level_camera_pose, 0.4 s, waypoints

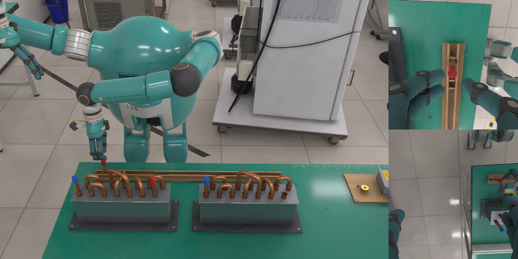R -547 546 993, 0 100 0, 100 0 -3, 126, tips 0 -75 146, 12 74 147, -12 74 147. L -324 838 962, 2 100 -1, 4 1 100, 21, tips 0 19 145, 12 -19 146, -12 -19 146. Base. Camera 1748, -1 61 79, 100 1 0
R363637498500600500600500497126t500500500i500500500m500500500 L419710491502600499504501600021t500500500i500500500m500500500 B500500500

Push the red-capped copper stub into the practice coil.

L418718491501600499504501600022t500501500i500499500
